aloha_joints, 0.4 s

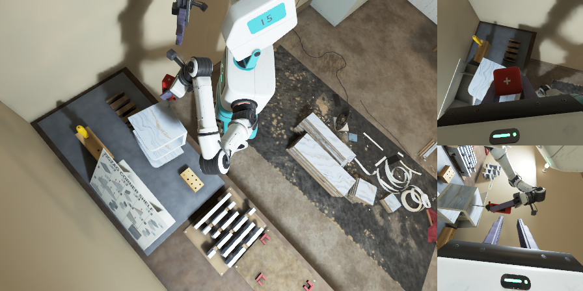R joints 141 65 -119 124 -159 -33 6, 347 -24 533, 4 100 1, 0 -1 100, 40. L joints 135 51 -81 115 -64 98 -131, 377 174 450, 42 -16 -89, -36 -93 -1, 42. Torso joints 390. Base. Camera 312 692 1317, -16 -34 -93, -98 -3 18
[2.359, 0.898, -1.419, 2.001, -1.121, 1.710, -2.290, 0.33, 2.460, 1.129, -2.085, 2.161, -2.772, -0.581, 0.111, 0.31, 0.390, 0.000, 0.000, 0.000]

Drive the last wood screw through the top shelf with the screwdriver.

[2.350, 0.777, -1.437, 1.774, -1.179, 1.772, -2.329, 0.25, 2.459, 1.128, -2.085, 2.158, -2.772, -0.583, 0.111, 0.31, 0.389, 0.000, 0.000, 0.000]
